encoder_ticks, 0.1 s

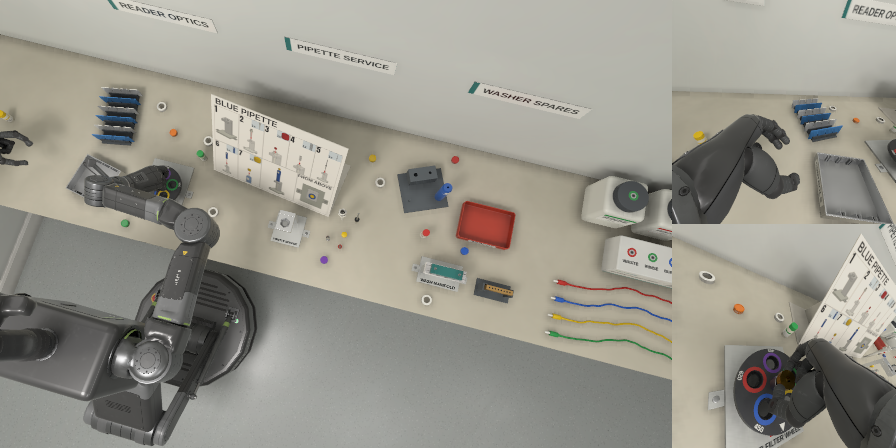R joints 87 -1 -93 86 51 -106 120, 485 54 69, 1 0 -100, 80 -59 1, 11, tips 21 29 106, 17 65 108, 6 45 63, -10 43 56, -22 42 51. L joints 83 94 -89 97 128 -36 6, 459 442 141, 14 -66 -74, -98 -20 0, 46, tips 15 -16 124, 23 -77 125, 6 -77 125, -10 -40 66, -21 -39 59. Torso joints 255. Base. Camera 274 -586 1357, 18 4 -98, 26 -97 0
3034,2042,984,3031,2627,840,3418,11,21,29,106,17,65,108,6,45,63,-10,43,56,-22,42,51,2993,3119,1034,3152,3509,1643,2116,46,15,-16,124,23,-77,125,6,-77,125,-10,-40,66,-21,-39,59,255,0,0,2048

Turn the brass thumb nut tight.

3023,2068,998,3069,2597,863,3359,0,20,38,102,19,54,103,6,46,63,-10,44,56,-21,42,51,2994,3120,1035,3153,3509,1642,2116,46,15,-16,124,23,-77,125,6,-78,125,-10,-41,65,-21,-39,60,254,0,0,2048
